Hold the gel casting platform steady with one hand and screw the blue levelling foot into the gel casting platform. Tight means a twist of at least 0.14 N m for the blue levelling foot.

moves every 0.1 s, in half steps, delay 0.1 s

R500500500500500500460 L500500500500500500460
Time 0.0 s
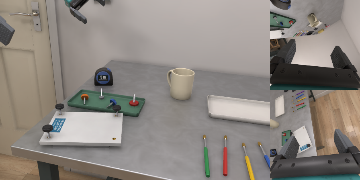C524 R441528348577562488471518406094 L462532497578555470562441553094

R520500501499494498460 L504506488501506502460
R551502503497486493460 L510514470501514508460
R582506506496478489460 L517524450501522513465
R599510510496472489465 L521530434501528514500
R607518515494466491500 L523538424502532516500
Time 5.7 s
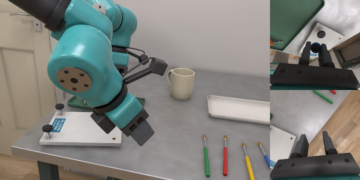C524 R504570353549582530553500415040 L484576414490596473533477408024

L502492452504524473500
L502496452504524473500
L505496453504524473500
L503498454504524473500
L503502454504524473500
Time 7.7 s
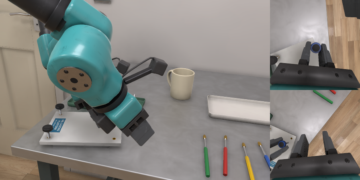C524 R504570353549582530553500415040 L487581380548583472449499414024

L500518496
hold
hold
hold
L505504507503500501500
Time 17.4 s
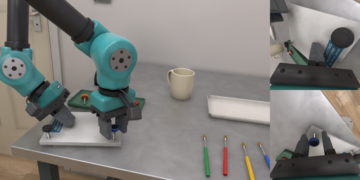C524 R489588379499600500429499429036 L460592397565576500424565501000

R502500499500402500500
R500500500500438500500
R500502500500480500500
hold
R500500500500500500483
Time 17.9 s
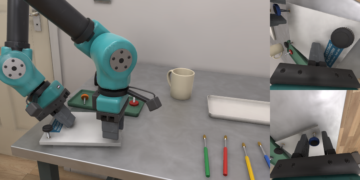C524 R489588378499600500478500402036 L460592397565576500424565501000

hold
hold
hold
R501500497500506500500
R501500497500534500500
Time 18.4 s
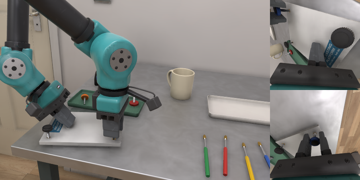C524 R489588379499600500478500402024 L460592397565576500424565501000

R501500497500564500494
R501500497500578500500
R501500497500582500500
R501500497498580501500
R501500497498582501500 L501516502
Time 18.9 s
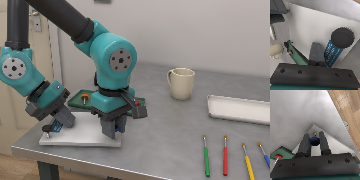C524 R489588379500600500426500433024 L460592397565576500424565501000

R499500498500580500500
R499500498498582501500
R499500496499590503500
R499500498500598500500 L501516502
R499500498498602501500
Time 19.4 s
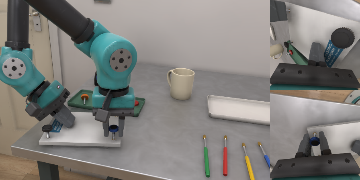C524 R489588379500600500400500505024 L460592397565576500424565501000

R499500498499604503500
R499500498501604502500
R497500499500602500500
R497500499499602503500
R497500499501602502500
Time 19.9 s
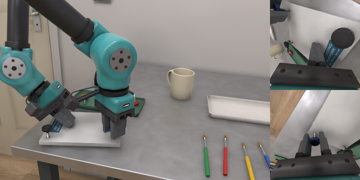C524 R489588378500600500446500584024 L460592397565576500424565501000

R498500501500602500500
R498500501499602503500
R496500501501604502500
R496500501500602500500
R497500503498602501500
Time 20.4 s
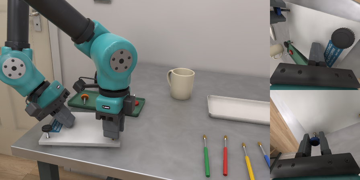C524 R489588378500600500538500592024 L460592397565576500424565501000

R497500503501602502500
R497500503501604502500
R499500503499600503500
R499500503498600501500
R499500503500602500500
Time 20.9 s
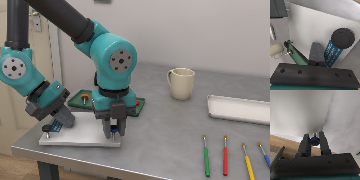C524 R489588378500600500597500523024 L460592397565576500424565501000

R499498503500604500500
R499498503500600500500
R501498502500600500500
R501498502501596502500
R501498502500560500500
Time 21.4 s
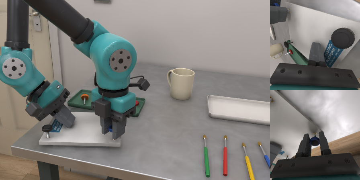C524 R489588378500600500576500435024 L460592397565576500424565500000

hold
hold
hold
R501498502500498500510
R501498502500490500509
R500500500500454500500
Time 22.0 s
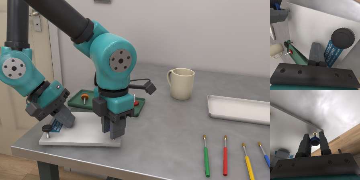C524 R489588378500600500564500423026 L460592397565576500424565500000

R501500497500414500500
R502500499500396500500
R500500500500394500500
R500502500502396499500
R500500500502394499500
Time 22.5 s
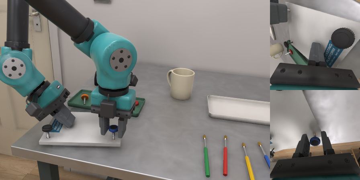C524 R489588378500600500599500485033 L460592397565576500424565500000

R500500500500394500500
R500500500500396500500
R500502500500394500500
R500500500500394500500
R500500500500396500500
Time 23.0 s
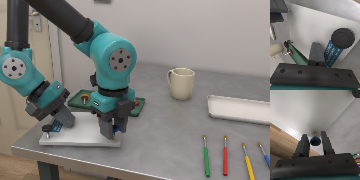C524 R489588378500600500566500575033 L460592397565576500424565500000

R502500499500394500500
R502502499500394500500
R500502500500396500500
R500500500500396500500
R500500500500394500500
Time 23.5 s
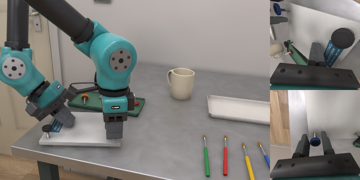C524 R489588378500600500474500597033 L460592397565576500424565500000

R500500500500394500500
R500500500502394499500
R500500500502394499500
R502500499500394500500
R502500499500396500500
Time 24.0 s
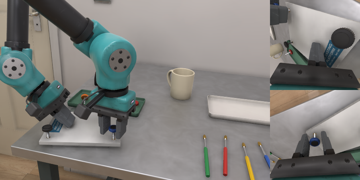C524 R489588378500600501405500531033 L460592397565576500424565500000

R500500500500396500500
R500500500500394500500
R501500502500396500500
R500502500500394500500
R500502500502396499500
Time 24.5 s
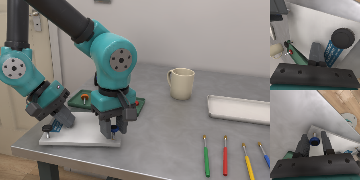C524 R489588378499600500416500445033 L460592397565576500424565500000

R500500500502396499500
R500500500500396500500
R500500500500394500500
R502500499500422500500
R502500499502464499500
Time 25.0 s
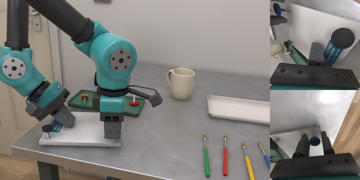C524 R489588379499600500510500400033 L460592397565576500424565500000

hold
R500500500500500500486
hold
hold
hold
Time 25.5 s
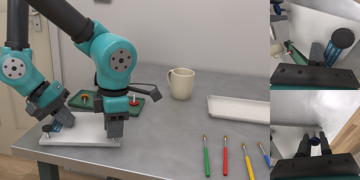C524 R489588379500600500525500403024 L460592397565576500424565500000

R500500500500502500500
R500500500500528500494
R500500500500570500500
R500500500498598501500
R500500500498604501500
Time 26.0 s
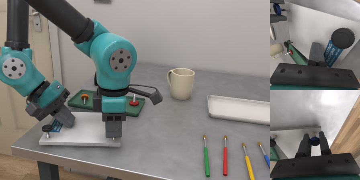C524 R489588379500600500501500400024 L460592397565576500424565500000

R500500500500606500500
R499500498498606501500
R499500498499606503500
R499500498501606502500
R499500498498606501500
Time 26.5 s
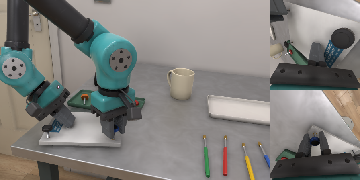C524 R489588379500600500417500445024 L460592397565576500424565500000

R499500498498606501500
R499500498499604503500
R499500498501606502500
R499500498500606500500
R499500498499604503500
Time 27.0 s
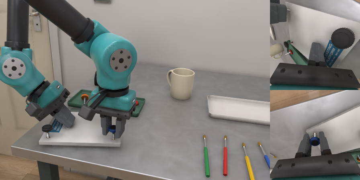C524 R489588379500600500405500531024 L460592397565576500424565501000

R499500498499606503500
R500500500498606501500
R500500500500606500500
R498500501500608500500
R498500501500606500500
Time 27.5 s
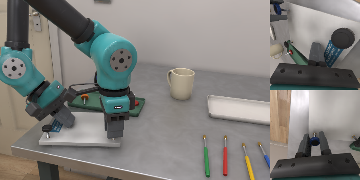C524 R489588378500600500484500599024 L460592397565576500424565501000

R498500501501606502500
R498500501499604503500
R498500501498606501500
R498500501500606500500
R498500501501606502500
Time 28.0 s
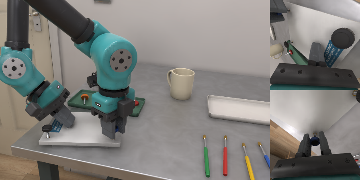C524 R489588378500600500574500568024 L460592397565576500424565501000

R498500501499606503500
R500500500498606501500
R501500502500604500500
R501500502500604500500
R501498502500606500500
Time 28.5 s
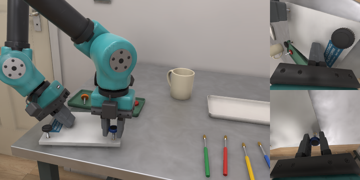C524 R489588378500600500597500475024 L460592397565576500424565501000

R500498500500592500500
R500498500500552500500
R500498500501516502500
hold
R501498502500500500500
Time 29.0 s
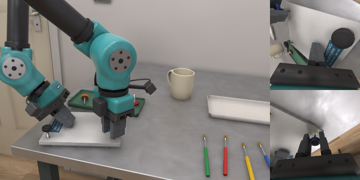C524 R489588378500600500563500423024 L460592397565576500424565501000

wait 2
R500498500500498500510
R500498500500488500509
R500500500500452500500
R500502500500416500500
R500502500500400500500
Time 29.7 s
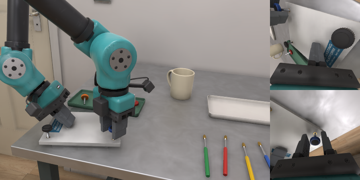C524 R489588378500600500575500434033 L460592397565576500424565501000

R500500500502394499500
R500500500502396499500
R502500499500394500500
R502500499500394500500
R500500500500394500500
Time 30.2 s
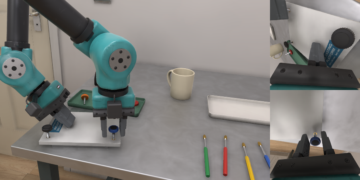C524 R489588378500600500597500524033 L460592397565576500424565501000

R500500500500394500500
R500502500500394500500
R500502500500396500500
R500500500500394500500
R500500500502392499500
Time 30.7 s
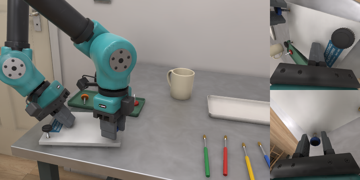C524 R489588378500600500533500594033 L460592397565576500424565501000

R500500500502394499500
R502500499500396500500
R502500499500396500500
R500500500500394500500
R500500500500394500500
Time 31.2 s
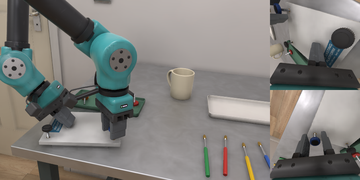C524 R489588378500600500439500579033 L460592397565576500424565501000

R501500502500394500500
R500502500500394500500
R500502500500396500500
R500500500502394499500
R500500500502394499500
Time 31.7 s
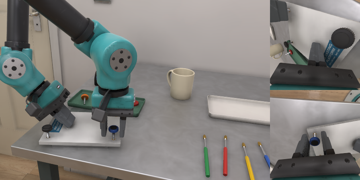C524 R489588378499600500400499492033 L460592397565576500424565501000

R502500499500396500500
R502500499500396500500
R500500500502394499500
R500500500502396499500
R500500500500394500500
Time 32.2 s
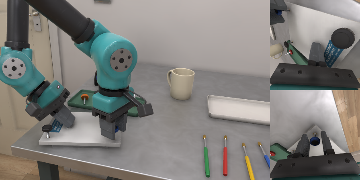C524 R489588378499600500452500412033 L460592397565576500424565501000

R500500500500396500500
R500502500502422499500
R500502500502464499500
R500500500
R500500500500500500486
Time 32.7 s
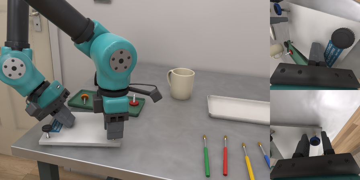C524 R489588378499600501525501403033 L460592397565576500424565501000

hold
hold
hold
R500500500500502500500
R500500500500528500494
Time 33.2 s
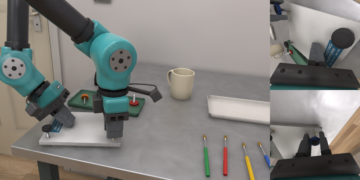C524 R489588378500600501525501403024 L460592397565576500424565501000

R500500500498570501500
R500500500498598501500
R502500499498606501500
R502500499498604501500
R502500499498606501500
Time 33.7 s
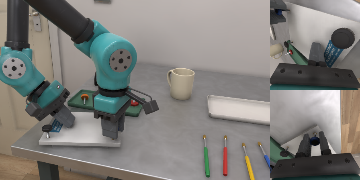C524 R489588379500600501453500412024 L460592397565576500424565501000

R502500499498606501500
R500500500498608501500
R500500500498606501500
R499500498499604503500
R499500498501606502500
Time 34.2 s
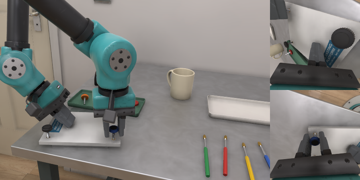C524 R489588379500600500400500491024 L460592397565576500424565501000

R499500498501608502500
R499500498499604503500
R499500498499606503500
R499500498499604503500
R497500499500608500500
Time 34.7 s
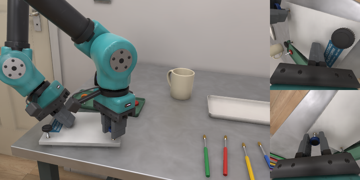C524 R489588379500600500438500578024 L460592397565576500424565501000

R498500501500608500500
R498500501501604502500
R498498501501604502500
R498498501499608503500
R498498501498608501500
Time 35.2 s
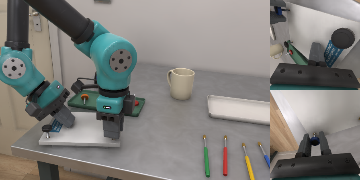C524 R489588378500600500533500595024 L460592397565576500424565501000

R498498501500606500500
R499498503500604500500
R499498503501606502500
R499498503501604502500
R498498501498606501500
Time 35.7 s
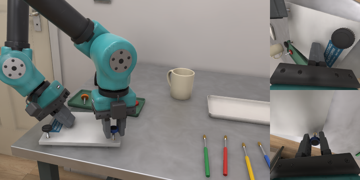C524 R489588378500600500597500525024 L460592397565576500424565501000

R501498502498608501500
R501498502501606502500
R501498502500604500500
R500498500500592500500
R501498502500552500500
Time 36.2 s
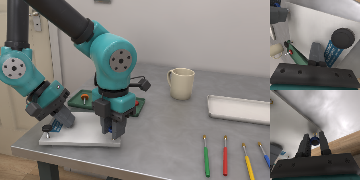C524 R489588378500600500574500432024 L460592397565576500424565501000

R500498500500516500500
hold
R500498500
R500498500500500500510
R500498500500498500509
R500498500500482500500
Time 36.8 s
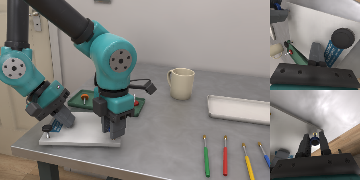C524 R489588378500600500563500422024 L460592397565576500424565500000

R500500500500444500500
R500502500500410500500
R500502500500398500500
R500500500500394500500
R500500500500394500500
